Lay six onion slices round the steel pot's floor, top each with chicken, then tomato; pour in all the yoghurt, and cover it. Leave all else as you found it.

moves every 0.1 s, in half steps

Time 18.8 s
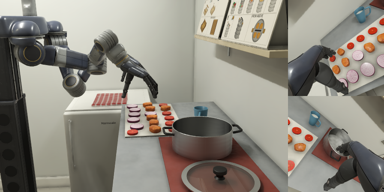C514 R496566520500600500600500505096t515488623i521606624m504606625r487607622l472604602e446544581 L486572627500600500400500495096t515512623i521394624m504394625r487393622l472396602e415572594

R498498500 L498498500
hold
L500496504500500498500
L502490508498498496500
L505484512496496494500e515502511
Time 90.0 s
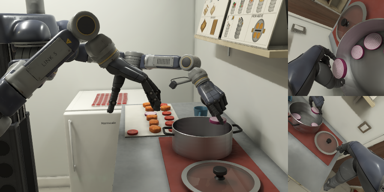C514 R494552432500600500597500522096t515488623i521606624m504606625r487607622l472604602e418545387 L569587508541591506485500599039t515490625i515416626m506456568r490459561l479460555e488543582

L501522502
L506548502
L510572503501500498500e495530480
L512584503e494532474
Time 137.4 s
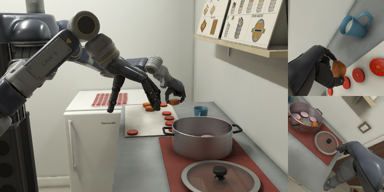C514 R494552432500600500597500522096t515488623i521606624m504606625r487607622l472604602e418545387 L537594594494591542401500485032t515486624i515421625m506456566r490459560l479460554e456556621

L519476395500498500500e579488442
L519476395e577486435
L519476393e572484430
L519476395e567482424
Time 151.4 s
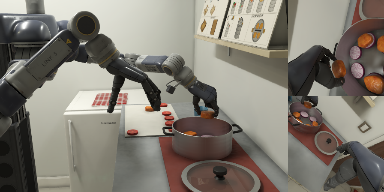C514 R494552432500600500597500522096t515488623i521606624m504606625r487607622l472604602e418545387 L562586521523591536415500553033t515488624i515423625m506456567r490459560l479460554e487545584

hold
hold
hold
hold
L501520504
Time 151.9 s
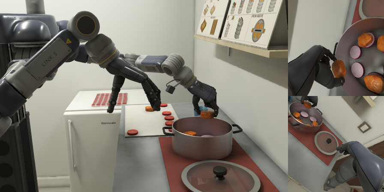C514 R494552432500600500597500522096t515488623i521606624m504606625r487607622l472604602e418545387 L562586521523591536415500553033t515488624i515423625m506456567r490459560l479460554e487545584

L502544509
L503568511e492524500
L507578514
L505570514
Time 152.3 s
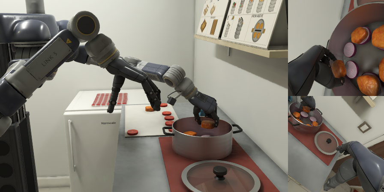C514 R494552432500600500597500522096t515488623i521606624m504606625r487607622l472604602e418545387 L564600523522591536415500553033t515488624i515423625m506456567r490459560l479460554e485551584

L502554509
L499536504
L497522503t501496500i500504500r500499499l500500499
L498510501t500499500i500501500l500500499
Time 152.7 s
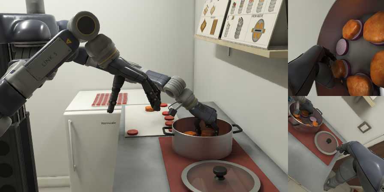C514 R494552432500600500597500522096t515488623i521606624m504606625r487607622l472604602e418545387 L564609524523591536416500553033t515488624i515423625m506456567r490459560l479460554e484555583

Lt500501500i500499500r500501500l500500501
Lt500502500i500498500r500501501l500500501
Lt500503500i500497500
Lt500503500i500497500
Li500496500m500500501
Lt499500500m500500504r500500502l500500502
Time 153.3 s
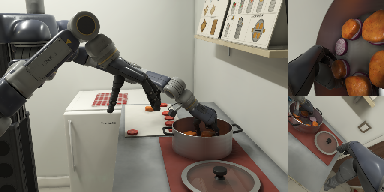C514 R494552432500600500597500522096t515488623i521606624m504606625r487607622l472604602e418545387 L564610524523591536415500553039t515492624i515418625m506456567r490460560l478460555e484555583

Lt500499500i500498500m500500506r500499503
Li500499500m500500505r500500504l500500503
Lm500500503r500500503
Lm500500502
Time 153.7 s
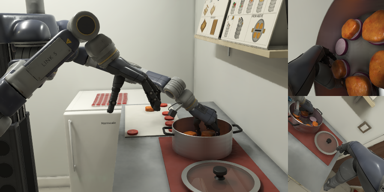C514 R494552432500600500597500522096t515488623i521606624m504606625r487607622l472604602e418545387 L564609524523591536415500553039t515491624i515417625m506457573r490459564l478460558e484555583

Lr500500502l501500501
L497494503
L498472501
L496444499l500501501
L490418491e516460502
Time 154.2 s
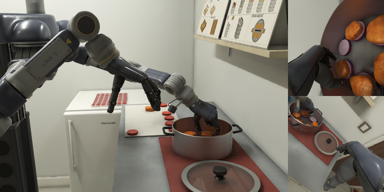C514 R494552432500600500597500522096t515488623i521606624m504606625r487607622l472604602e418545387 L564604524523591536415500553039t515491624i515417625m506457574r490459566l479460559e484553584

L483404487t500501500i500499500
L471408501500504500500
L458424526502508501500i500499500
L448458559502510501500e475492572
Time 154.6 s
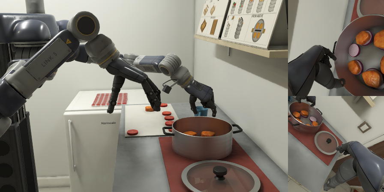C514 R494552432500600500597500522096t515488623i521606624m504606625r487607622l472604602e418545387 L560586523524591535417500555040t515491624i515416625m506457574r490460566l478461559e485546589

L440492581499512502500e454512591
L437508593499514502500e438520597
L437510593499514502500e428520593
L439512594500514500500e420520587
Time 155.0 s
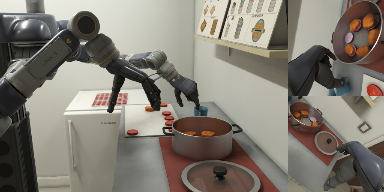C514 R494552432500600500597500523096t515488623i521606624m504606625r487607622l472604602e418545387 L547584540527590533422500563041t515491624i515416625m506457574r490460566l478461559e473549609

L443514593500514500500e411518580
L448514596499514502500e405512572
L454516600499514502500e399508563
L457518601500514500500e397504554
